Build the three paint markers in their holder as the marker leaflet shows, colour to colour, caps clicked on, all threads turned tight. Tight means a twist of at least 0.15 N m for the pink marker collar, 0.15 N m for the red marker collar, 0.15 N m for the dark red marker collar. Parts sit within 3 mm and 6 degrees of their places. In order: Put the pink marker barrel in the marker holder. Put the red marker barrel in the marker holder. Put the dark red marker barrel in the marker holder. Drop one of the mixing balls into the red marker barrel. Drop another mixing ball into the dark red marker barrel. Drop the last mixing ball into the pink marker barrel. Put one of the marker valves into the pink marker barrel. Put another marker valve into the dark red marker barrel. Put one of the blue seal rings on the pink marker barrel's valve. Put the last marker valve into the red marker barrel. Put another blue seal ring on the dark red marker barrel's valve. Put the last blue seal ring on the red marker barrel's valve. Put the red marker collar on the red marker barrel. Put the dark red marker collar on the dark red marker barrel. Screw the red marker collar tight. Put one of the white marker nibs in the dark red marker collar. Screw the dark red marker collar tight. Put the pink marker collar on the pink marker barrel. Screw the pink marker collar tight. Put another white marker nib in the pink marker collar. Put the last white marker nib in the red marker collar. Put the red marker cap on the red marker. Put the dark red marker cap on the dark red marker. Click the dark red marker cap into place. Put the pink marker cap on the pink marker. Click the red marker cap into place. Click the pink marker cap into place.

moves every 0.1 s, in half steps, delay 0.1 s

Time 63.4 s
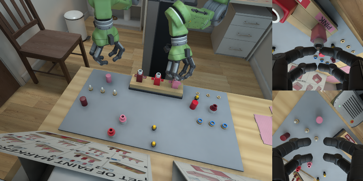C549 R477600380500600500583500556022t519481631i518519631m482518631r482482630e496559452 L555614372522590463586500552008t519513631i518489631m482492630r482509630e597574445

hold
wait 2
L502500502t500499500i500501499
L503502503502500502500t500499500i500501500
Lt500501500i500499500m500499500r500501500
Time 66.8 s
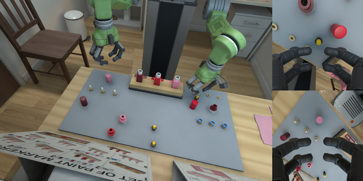C549 R477600380500600500583500556022t519481631i518519631m482518631r482482630e496559452 L577628369496600509408500461022t519519630i518481631m482481630r482519630e595567439

hold
hold
hold
R510496490498504500500
R525498473496510499500 L502502500
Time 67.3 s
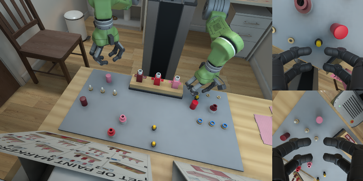C549 R477600380500600500583500556022t519481631i518519631m482518631r482482630e496559452 L577630369497600509407500463022t519519630i518481631m482481630r482519630e595568439

R544512448495516497500 L500518500
R559528429493522496500e504520456 L498536500498502500500t500497500i500503500m500502500r500498500e500502498
R570538417491526496500 L498538500t500494500i500505500m500505500r500495500
R575540412489528495500 L500528502i500505500
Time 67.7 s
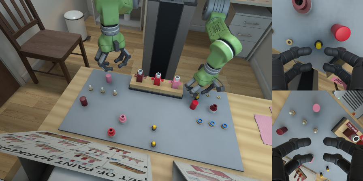C549 R485603370501600497588500547022t519481631i518519631m482519631r482482630e496561445 L577633369497600508407500464022t519519630i518481631m482482630r482519630e595568439

R577540411487530495500 L500514502i500505500m500505500r500495500
R577540411485530495500 Lt500498500i500505500m500505500r500495500
R577542411485530495500 Lt500498500
R575542410484530497500 Lt500502500i500501500m500501500r500499500
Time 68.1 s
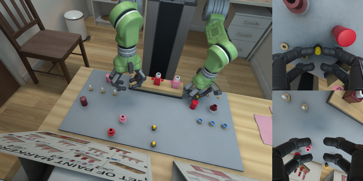C549 R500611351502599490596501528022t519481631i518519631m482519631r482482630e499565434 L577637369497600508407500464010t519513630i518487631m482487630r482513630e595569439

R575540410486528497500 Lt500500499i500503498m500501499r500499499
R575540410486528497500
R574540414486528497500 Lt500497499i500504498m500503499r500497499
R568540423486526499500 Li500503499
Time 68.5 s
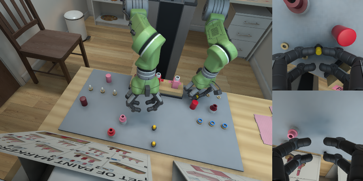C549 R515620332501598481600501508022t519481631i518519631m482519631r482482630e505563421 L577637369497600508407500464009t519514630i518489630m482489630r482511630e595569439

R549536445488518499500
R525530471492510498500
R508520492e504494491 Le500510498
Re501494496
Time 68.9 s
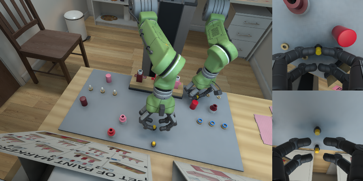C549 R526628320498597475600500494022t519481631i518519631m482519631r482482630e511558411 L577637369497600508407500464008t519513630i518489630m482492629r482508629e595569440

R499500504498500500500
hold
R500500502
hold
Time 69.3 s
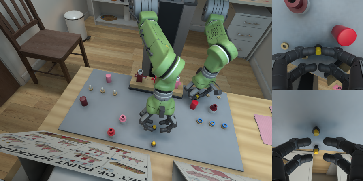C549 R526629320498597474600500494022t519481631i518519631m482519631r482482630e511557411 L577637369497600508407500464008t519513630i518489630m482492629r482508629e595570440

R498502502
R496518501
R494534499t500504500i500497500m500497500r500502500
R494536499t500506500i500495500m500495500r500505500
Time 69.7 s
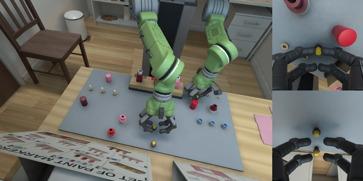C549 R526632320498597474600500494022t519481631i518519631m482519631r482482630e511557410 L577637369497600508407500464008t519513630i518489630m482492629r482508629e595570440

R498526500i500495500m500495500
R500514502t500504500i500495500m500495500r500505500
Rt500503500i500496500m500496500r500504500
Rt500503500
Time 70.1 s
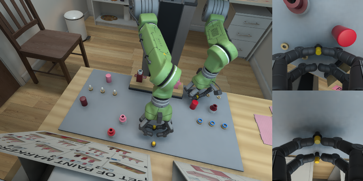C549 R525636319498597474600500494010t519487631i518513631m482513631r482487630e511556408 L577637369497600508407500464008t519513630i518489630m482492629r482508629e595570440

Rt500499499i500497499m500498499r500502499
Ri500497498
Rt500501499i500495498m500497499r500503499
Rt500503499i500497499m500497499
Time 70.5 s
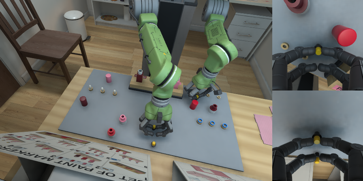C549 R525637319498597474600500494009t519486630i518512630m482511630r482489630e511556409 L577637369497600508407500464008t519513630i518489630m482492629r482508629e595570440

hold
R499496504
R498484508i500497499
R496472518500496502500
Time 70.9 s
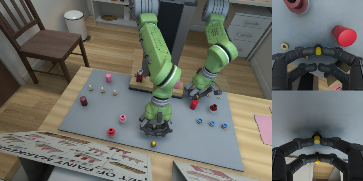C549 R525636319498597474600500494008t519487630i518511631m482508629r482492629e511556409 L577637369497600508407500464008t519513630i518489630m482492629r482508629e595570440

R490460547500482502500
R486456581500470500500
R480450608500462500500
R479444622500456500500
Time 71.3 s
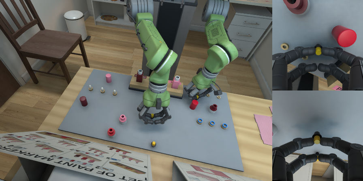C549 R524628330502596474600500508008t519487630i518511631m482508629r482492629e508563420 L577637369497600508407500464008t519513630i518489630m482492629r482508629e595570440

R478442626500454500500
R478444626502454500500
R478444624502454500500
R479446622502454500500
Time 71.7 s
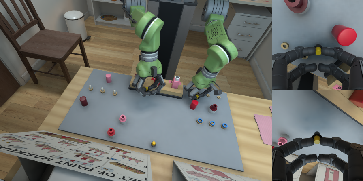C549 R519617356510596475592501539008t519487630i518511631m482508629r482492629e502570444 L577637369497600508407500464008t519513630i518489630m482492629r482508629e595570439

R479450614502456500500
R482460598504462501500
R489482567504474501500
R496504538502486500500
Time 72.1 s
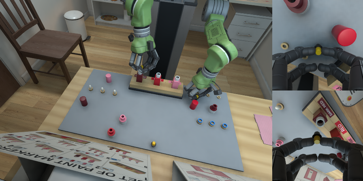C549 R516607378516596479578501563008t519487630i518511631m482508629r482492629e499569463 L577637369497600508407500464008t519513630i518489630m482492629r482508629e595570439

R499510514
R499506504
R500500502502500500500
hold
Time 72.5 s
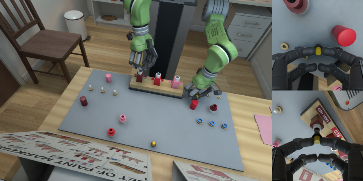C549 R515609380517597480575500566008t519487630i518511631m482508629r482492629e499569467 L577637369497600508407500464008t519513630i518489630m482492629r482508629e595570439

R500498502
R500500502
R500508502
R500518502
R500522502
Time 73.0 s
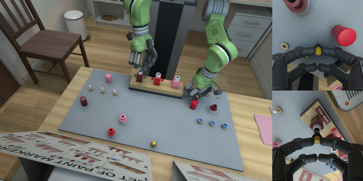C549 R515609381517597481575500566008t519487630i518511631m482508629r482492629e499569467 L577637369497600508407500464008t519513630i518489630m482492629r482508629e595570439

R500518502
R500510502
hold
hold
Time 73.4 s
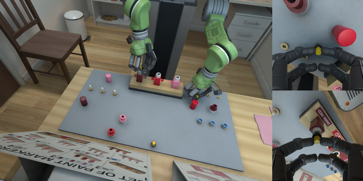C549 R515613381517597481575500566008t519487630i518511631m482508629r482492629e499570467 L577637369497600508407500464008t519513630i518489630m482492629r482508629e595570439

hold
R500506502 L500476502500496500500
R500512500t500501500 L495454503500488500500
R500512502i500499500 L478438505500462500500
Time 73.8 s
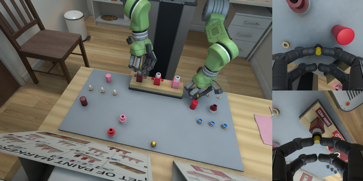C549 R515614381517597481575500566008t519487630i518511631m482508629r482492629e499570468 L577634369497600508407500462008t519513630i518489630m482492629r482508629e595569439

R502508502t500499500i500501500m500501500r500499500 L463438510500432500500
Rm500502500r500498500 L450438513500410500500
Rt500498500i500502500m500503500r500497500 L446440513500402500500
R500500502t500497500i500503500m500503500r500497500 L444440514500396500500
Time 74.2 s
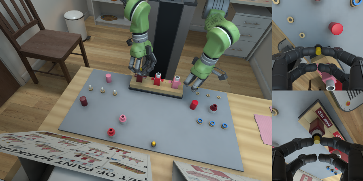C549 R515616380517597481575500566010t519486630i518512630m482509629r482491629e499571468 L569622371494600505437500423008t519513630i518489630m482492629r482508629e595568441

R500496502 L444442514502396500500
R500482502t500493500i500507500m500507500r500493500 L444442514502396500500
R498468502t500495500m500507501r500493501 L444444512500398500500
R484466500502502500500t500498500i500504500 L448458511500406500500
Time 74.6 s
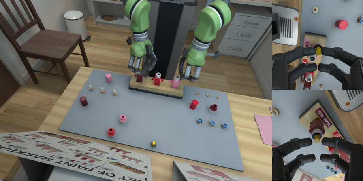C549 R515613381517597481575500566019t519481630i518517630m482514629r482486629e499570468 L557610373493600499505500400008t519513630i518489630m482492629r482508629e594568441

R463470502505504503500m500504501 L457478509502422502500
R433468499510506508500 L474504508502450502500
R408462498513508513500 L487522505500474500500
R394460497517510514500 L495520503
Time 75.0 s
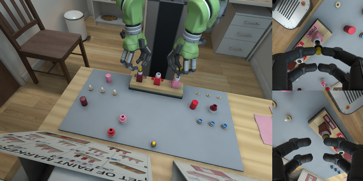C549 R505607381513598485577500563022t519481630i518519630m482519630r482482630e499568465 L550607375494600496550500413008t519513630i518489630m482492629r482508629e592569439

R389460500519512515500
R398464500517510514500
R412470501513508513500 L502500502
R442490501510506508500
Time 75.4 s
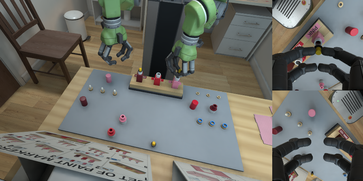C549 R483600380503600496582499558022t519481630i518519630m482519630r482482630e497561456 L549609374494600496552499414008t519513630i518489630m482492629r482508629e592571439

R469506501
R490510500
hold
R502500502500500502500
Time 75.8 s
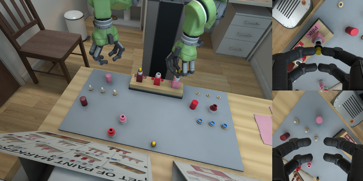C549 R477600380501600500583499556022t519481630i518519630m482519630r482482630e496559452 L549609374494600496552499414008t519513630i518489630m482492629r482508629e592571439

hold
L500500500
L500508500
L500518500
